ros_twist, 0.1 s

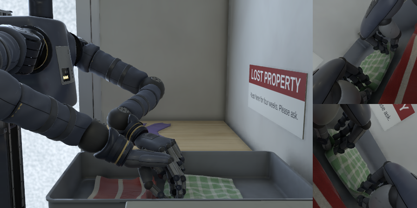R 453 -324 29, 42 -19 -89, 88 34 34, 3, tips 16 38 123, 22 54 127, 4 57 127, -14 60 123, -31 61 112. L 445 -203 28, 41 -18 -89, -69 57 -43, 0, tips 16 -43 122, 23 -58 126, 4 -59 125, -14 -60 124, -30 -60 112. Base. Camera 473 -1061 355, -7 99 -15, 100 7 0

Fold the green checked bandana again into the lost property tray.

right_twist: {linear: {x: 0.000, y: 0.000, z: 0.000}, angular: {x: 0.00, y: 0.09, z: -0.01}}
right_gripper: {position: 0.058}
right_thumb: {thumb_x: -0.003, thumb_y: -0.029, thumb_z: -0.011}
right_index: {index_x: -0.014, index_y: 0.021, index_z: -0.011}
right_middle: {middle_x: 0.014, middle_y: 0.034, middle_z: -0.023}
right_ring: {ring_x: 0.010, ring_y: -0.002, ring_z: 0.004}
right_little: {little_x: 0.000, little_y: 0.000, little_z: 0.000}
left_twist: {linear: {x: -0.008, y: 0.001, z: 0.010}, angular: {x: 0.00, y: 0.09, z: 0.01}}
left_gripper: {position: 0.054}
left_thumb: {thumb_x: 0.004, thumb_y: 0.010, thumb_z: -0.006}
left_index: {index_x: -0.009, index_y: 0.007, index_z: -0.004}
left_middle: {middle_x: 0.000, middle_y: 0.000, middle_z: 0.000}
left_ring: {ring_x: 0.000, ring_y: 0.019, ring_z: -0.012}
left_little: {little_x: 0.000, little_y: 0.000, little_z: 0.000}
cmd_vel: {linear: {x: 0.000, y: 0.000}, angular: {z: 0.00}}
